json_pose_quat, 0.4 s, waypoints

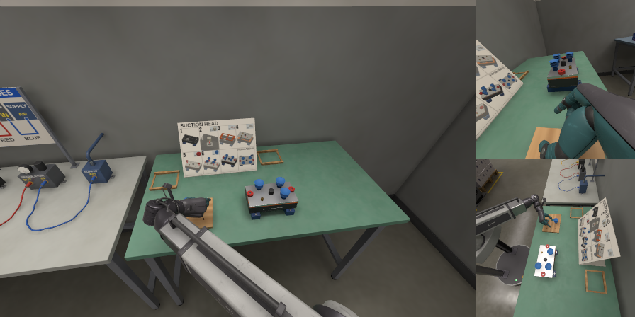R 581 274 942, 73 -10 -68, -14 -99 -1, 31, tips 15 13 122, 15 82 123, 7 36 87, -8 31 78, -18 32 70. Base. Camera 38 164 1612, 77 -7 -63, -9 -100 0
{"arm": {"position": [0.581, 0.274, 0.942], "rotation": [0.025, 0.913, -0.064, 0.401], "gripper": 0.031, "thumb": [0.015, 0.013, 0.122], "index": [0.015, 0.082, 0.123], "middle": [0.007, 0.036, 0.087], "ring": [-0.008, 0.031, 0.078], "little": [-0.018, 0.032, 0.070]}, "base": [0.000, 0.000, 0.000]}

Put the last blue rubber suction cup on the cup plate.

{"arm": {"position": [0.584, 0.315, 0.928], "rotation": [0.005, 0.916, -0.021, 0.400], "gripper": 0.030, "middle": [0.007, 0.036, 0.086], "ring": [-0.009, 0.031, 0.078], "little": [-0.018, 0.033, 0.070]}}
